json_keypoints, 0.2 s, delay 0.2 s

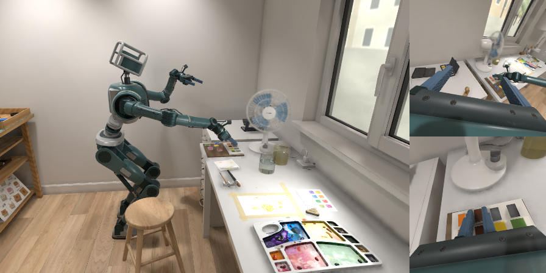R 713 -283 45, 76 1 -64, 2 -100 0, 19. L 513 133 364, 79 -57 -24, -58 -81 0, 110. Base. Camera 274 -1849 675, 14 93 -34, 99 -14 2
{"right": {"points": [621.5, -284.2, 122.3, 712.9, -263.5, 44.9, 713.5, -302.2, 45.0]}, "left": {"points": [418.8, 201.0, 393.6, 475.3, 80.3, 364.4, 551.2, 185.8, 364.5]}, "base": [0.0, 0.0, 0.000]}

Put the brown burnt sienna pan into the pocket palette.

{"right": {"points": [621.5, -283.8, 112.4, 713.0, -268.1, 35.0, 713.4, -296.9, 35.0]}, "left": {"points": [418.6, 200.7, 393.8, 475.1, 80.0, 364.6, 551.1, 185.4, 364.6]}, "base": [-0.2, 0.1, 0.000]}
